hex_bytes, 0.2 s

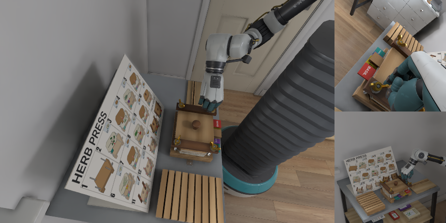R 200 488 385, 0 100 -1, -5 -1 -100, 0, tips 21 44 80, 18 55 127, 7 44 74, -10 41 66, -22 39 60. Base. Camera 608, 6 80 59, 100 -8 0

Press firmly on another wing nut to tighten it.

800800800800800800FFF8008008008027F37F6800800800800800800800800800800800800
